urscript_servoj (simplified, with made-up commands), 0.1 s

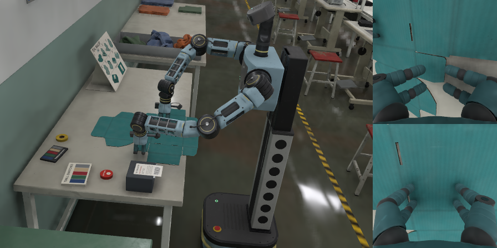R joints 96 9 -131 77 -72 54 150, 494 -55 799, 0 0 -100, 0 100 0, 75, tips 19 -46 131, 19 46 131, -19 46 131, -19 -46 131. L joints 47 25 -37 54 -110 83 100, 577 191 799, 0 -47 -88, -1 88 -47, 28, tips 19 22 109, 19 -22 109, -19 -22 109, -19 22 109. Torso joints 694. Base. Camera 362 1748 1807, 1 -88 -48, -99 -5 8
right: servoj([1.6826, 0.1587, -2.2778, 1.3521, -1.2619, 0.9381, 2.6218])
right: rq_move(84)
right: set_thumb([0.019, -0.046, 0.131])
right: set_index([0.019, 0.046, 0.131])
right: set_middle([-0.019, 0.046, 0.131])
right: set_ring([-0.019, -0.046, 0.131])
left: servoj([0.8233, 0.4316, -0.6470, 0.9424, -1.9264, 1.4518, 1.7377])
left: rq_move(190)
left: set_thumb([0.019, 0.022, 0.109])
left: set_index([0.019, -0.022, 0.109])
left: set_middle([-0.019, -0.022, 0.109])
left: set_ring([-0.019, 0.022, 0.109])
set_torso([0.694])
set_base([0.000, 0.000, 0.0000])

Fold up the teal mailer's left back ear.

right: servoj([1.6551, 0.1467, -2.2830, 1.3213, -1.2678, 0.9261, 2.6126])
right: rq_move(83)
left: servoj([0.8261, 0.4259, -0.6497, 0.9282, -1.9287, 1.4461, 1.7309])
left: rq_move(191)
left: set_thumb([0.019, 0.023, 0.109])
left: set_index([0.019, -0.022, 0.108])
left: set_middle([-0.019, -0.022, 0.108])
left: set_ring([-0.019, 0.022, 0.108])
set_base([0.000, 0.000, -0.0001])
